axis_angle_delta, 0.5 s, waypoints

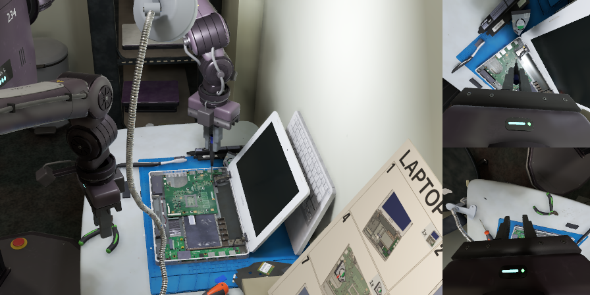R 366 -161 150, 0 0 -100, -64 77 0, 26. L 503 180 124, 1 0 -100, 94 -33 1, 11. Base. Camera 718 -893 916, -14 79 -59, 98 21 4

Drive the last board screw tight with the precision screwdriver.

right position: -0.1 0.0 0.0
left position: -0.6 -1.7 0.8; rotation: -0.01 0.00 1.00 57.2; gripper: 0.0
base: 0.0 0.0 0.0
